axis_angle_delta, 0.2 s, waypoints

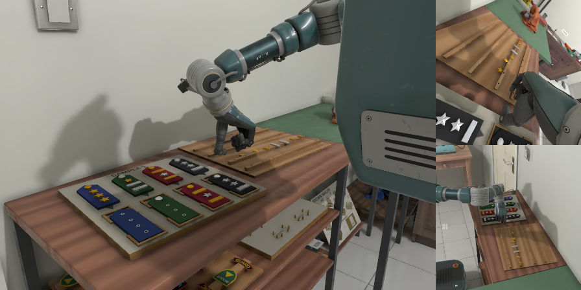R 517 -160 899, 0 6 -100, -1 -100 -6, 20, tips 16 22 107, 17 71 108, 6 43 74, -10 40 66, -21 39 60. Base. Camera -37 399 1175, 70 -65 -30, -68 -73 -1

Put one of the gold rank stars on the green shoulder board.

position: 0.7 -5.6 -0.2; rotation: -0.70 -0.17 0.70 1.4; thumb: 0.0 0.0 0.0; index: 0.0 0.0 0.1; middle: 0.0 0.0 0.0; ring: 0.0 0.0 0.0; little: 0.0 0.1 0.0
base: 0.0 0.0 0.0
